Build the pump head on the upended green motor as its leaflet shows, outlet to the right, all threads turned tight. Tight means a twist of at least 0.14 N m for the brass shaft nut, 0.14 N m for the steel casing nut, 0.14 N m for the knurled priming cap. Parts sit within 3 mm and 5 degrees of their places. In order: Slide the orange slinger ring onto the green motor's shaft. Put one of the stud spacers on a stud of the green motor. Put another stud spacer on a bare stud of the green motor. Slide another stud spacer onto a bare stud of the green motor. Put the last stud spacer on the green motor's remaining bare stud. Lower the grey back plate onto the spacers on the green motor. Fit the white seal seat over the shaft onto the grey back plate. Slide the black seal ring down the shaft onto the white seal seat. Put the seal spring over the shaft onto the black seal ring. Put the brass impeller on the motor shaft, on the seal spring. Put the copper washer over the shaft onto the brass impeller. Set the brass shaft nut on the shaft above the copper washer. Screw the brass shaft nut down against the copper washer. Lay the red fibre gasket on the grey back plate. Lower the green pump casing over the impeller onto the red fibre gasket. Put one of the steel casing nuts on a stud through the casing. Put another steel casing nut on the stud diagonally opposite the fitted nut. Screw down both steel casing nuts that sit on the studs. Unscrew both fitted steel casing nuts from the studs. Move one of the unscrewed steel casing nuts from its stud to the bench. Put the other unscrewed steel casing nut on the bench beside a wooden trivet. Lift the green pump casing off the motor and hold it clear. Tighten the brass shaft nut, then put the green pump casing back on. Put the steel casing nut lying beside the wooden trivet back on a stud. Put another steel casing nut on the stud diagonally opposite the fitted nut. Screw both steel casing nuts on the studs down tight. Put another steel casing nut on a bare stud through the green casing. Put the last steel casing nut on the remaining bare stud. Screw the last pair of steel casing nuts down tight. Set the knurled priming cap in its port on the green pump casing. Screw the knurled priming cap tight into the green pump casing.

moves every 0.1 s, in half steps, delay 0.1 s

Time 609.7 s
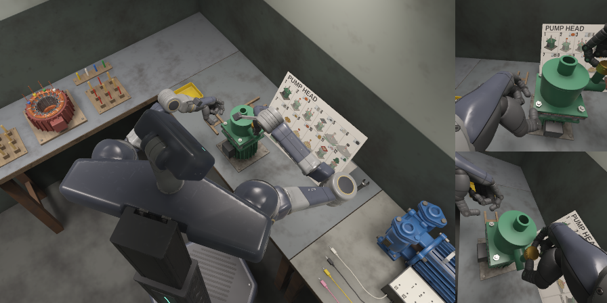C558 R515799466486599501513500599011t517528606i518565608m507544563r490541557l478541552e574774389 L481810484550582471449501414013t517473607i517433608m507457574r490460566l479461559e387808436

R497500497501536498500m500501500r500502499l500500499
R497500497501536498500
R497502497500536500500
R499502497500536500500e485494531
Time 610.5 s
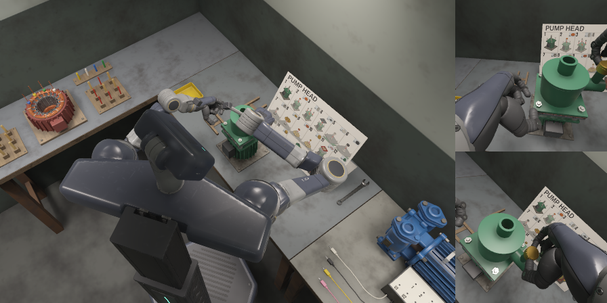C558 R515799465489599509563500578012t517529606i518565608m507545563r490543556l478542551e568772402 L481810484550582471449501414013t517473607i517433608m507457574r490460566l479461559e387808436

R497502497498536499500e486466535
R498500499498530499500e485468531
hold
hold
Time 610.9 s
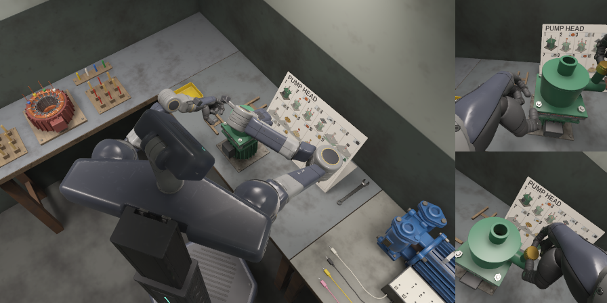C558 R515799465491599511578500562012t517528606i518565608m507545563r490543556l478542551e565767408 L481810484550582471449501414013t517473607i517433608m507457574r490460566l479461559e387808436

R499500497500500500500
hold
hold
Rt502511496i502488494
Rt500502499i500498499
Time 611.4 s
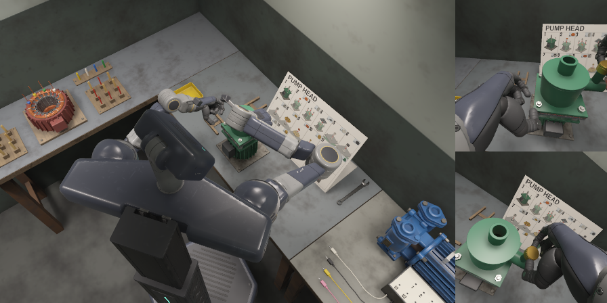C558 R515799465492599511579500561012t517529606i518565608m507545563r490543556l478542551e565766408 L481810484550582471449501414013t517473607i517433608m507457574r490460566l479461559e387808436

Rt500499500i500501500
Rt500497500i500503500
Rt500496500i500503500
Rt499493501i499506499m500499502r500499501l500499501
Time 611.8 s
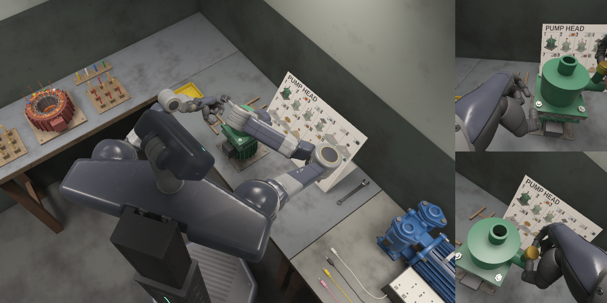C558 R515799465492599511579500561015t517526606i518567609m507545563r490543556l478542551e565766408 L481810484550582471449501414013t517473607i517433608m507457574r490460566l479461559e387808436

Rt499496500m500499505r500499502
Rt500498500m500500506r500498506l500499504
Rm500500506r500499504
Ri500499500m500500505r500499507l501499506
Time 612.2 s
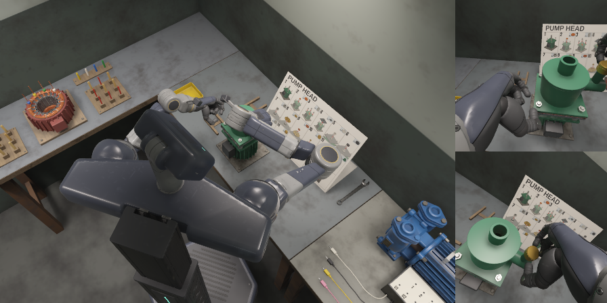C558 R515799465492599511579500561022t516522606i517573608m507545568r490541560l478540554e565766408 L481810484550582471449501414013t517473607i517433608m507457574r490460566l479461559e387808436

R500500500500494500500i500499500m500499505r500499505
R500500500500482500500r500499503l501499504e518484483
R501500498500470500500r500500501
R501500498500464500500r500500501
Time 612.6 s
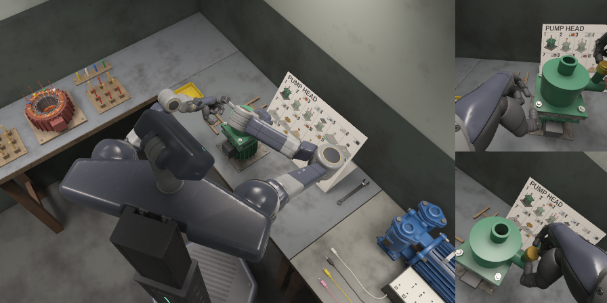C558 R515799465491599510573500568021t516522607i517572608m507543573r490540565l479539559e567765407 L481810484550582471449501414013t517473607i517433608m507457574r490460566l479461559e387808436

R501500498502464501500m499500502
R500500500502464501500e527500461
R500500500500464500500
R500500500500464500500m500501502
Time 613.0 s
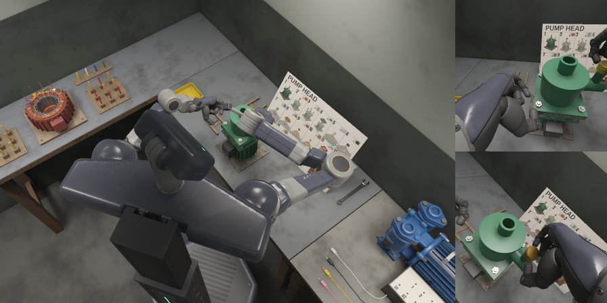C558 R515799465489599507552500585021t516522607i517572608m506543574r490540566l479539560e572764399 L481810484550582471449501414013t517473607i517433608m507457574r490460566l479461559e387808436

R498500499499464502500
R498500499499464502500
R500500500500466500500e511504472
R499500502502466501500m500501502
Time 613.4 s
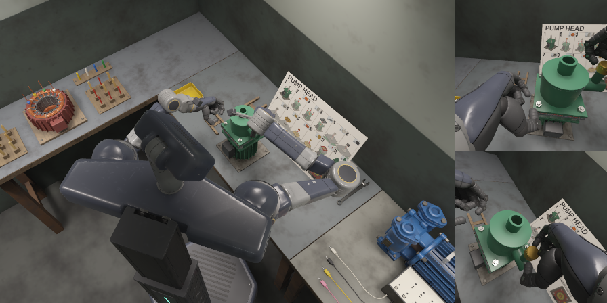C558 R515799465487599503524500597021t516522607i517572608m506543574r490540566l479539560e576765390 L481810484550582471449501414013t517473607i517433608m507457574r490460566l479461559e387808436

R499500502500464500500
R498500499500464500500e509500478
R498500499500464500500
R498502499500466500500
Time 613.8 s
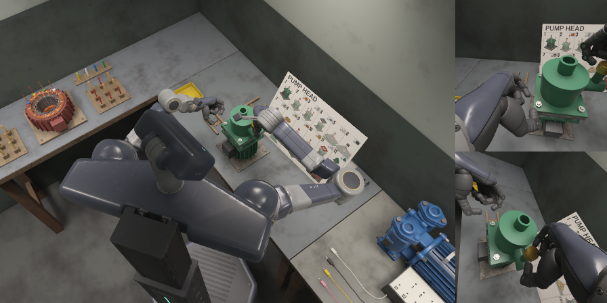C558 R515799465487599500501500600021t516522607i517572608m506544574r490540566l479539560e578766387 L481810484550582471449501414013t517473607i517433608m507457574r490460566l479461559e387808436

R498502499500466500500
R498500499499464502500
R498500499499470502500
R498500499500484500500m501500502
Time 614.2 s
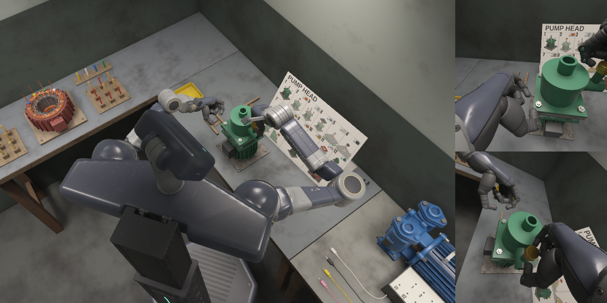C558 R515798466487599496475500597021t516522607i517572608m506544574r490540566l479539560e578767384 L481810484550582471449501414013t517473607i517433608m507457574r490460566l479461559e387808436

hold
hold
Rt501505500i501495500m499500500
hold
Ri501495500
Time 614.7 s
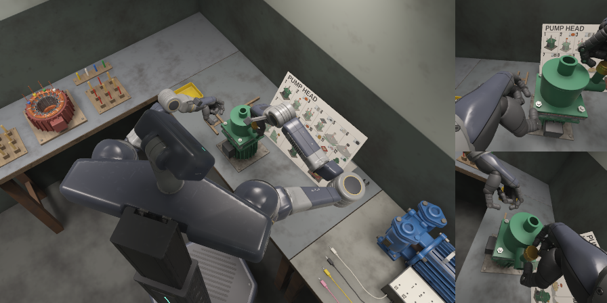C558 R515798466487599496471500596019t517523607i517571608m507543575r490540566l479539560e578767384 L481810484550582471449501414013t517473607i517433608m507457574r490460566l479461559e387808436

Rt500502500i500495500
Ri500495500
Rt500499500i500499500
Rt500503498i501495497m500500499r500500499l500500499
Rt501511495i502488493m500500497r500500497l500500498
Rt502517493i504483491l501500497
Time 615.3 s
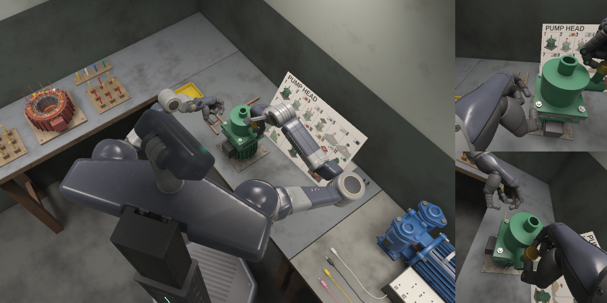C558 R515799466487599496471500596013t517527606i518565608m506543574r490540566l479539559e578767384 L481810484550582471449501414013t517473607i517433608m507457574r490460566l479461559e387808436

Ri503483491m500500497r500500497
Rt502517493i502481491m500500497r500500497l501501497
Ri501481490m500500497r500500497
R499500497500504500500m500500497r500500497l500500498
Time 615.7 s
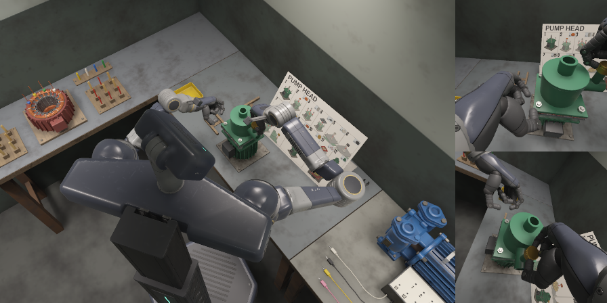C558 R515799466487599496471500596011t517528606i517565608m506543570r490540562l479539556e578767384 L481810484550582471449501414013t517473607i517433608m507457574r490460566l479461559e387808436

R497502497500518500500m501500497r500500497l500500498e501492503
R498502495500530500500
R498502495500536500500m500500497r500501498l500501498
R497502497500538500500
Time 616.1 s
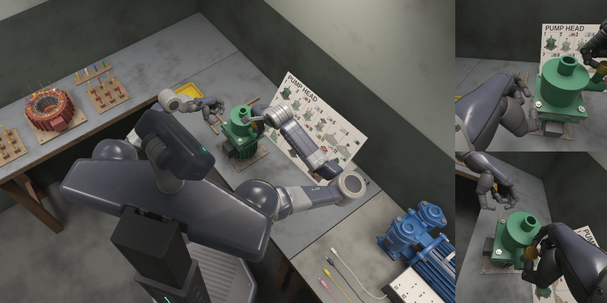C558 R515798466486599498483500599011t517528606i519565608m507543566r490540558l479540553e579766384 L481810484550582471449501414013t517473607i517433608m507457574r490460566l479461559e387808436

R497502497500536500500
R497502497500536500500t503517492m500501499r499501499l500501499e494490521
R497502497500536500500
R497502497500536500500
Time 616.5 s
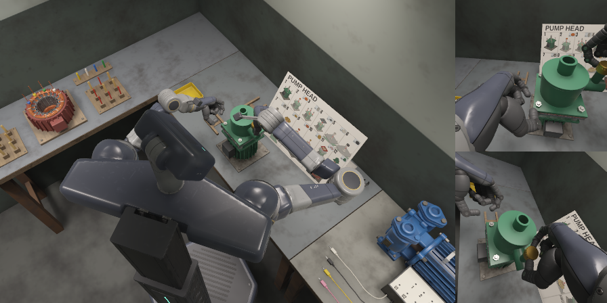C558 R515798466486599501510500599011t517528606i519565608m506544564r490541557l479541552e578765387 L481810484550582471449501414013t517473607i517433608m507457574r490460566l479461559e387808436

R497502497501536498500m500501499r500501499
R497502497501536498500
R497502497500536500500e483488536
R496502498500538500500
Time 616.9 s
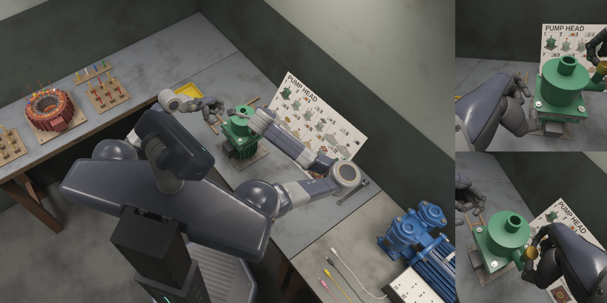C558 R516798465487599505536499593012t517528606i519565608m506545562r490542556l478541551e576764393 L481810484550582471449501414013t517473607i517433608m507457574r490460566l479461559e387808436

R496502498500538500500
R496502498500536500500
R496502498500536500500
R496502498500536500500
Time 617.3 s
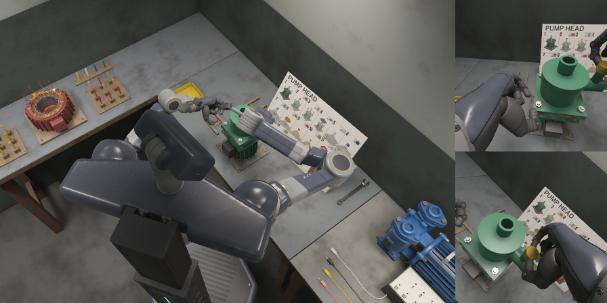C558 R515799465489599509560500580012t517528606i519565608m506545562r490542556l478541551e572763400 L481810484550582471449501414013t517473607i517433608m507457574r490460566l479461559e387808436

R496502498500536500500e477490536
R498502499500532500500e481480531
R498502499498518499500
hold
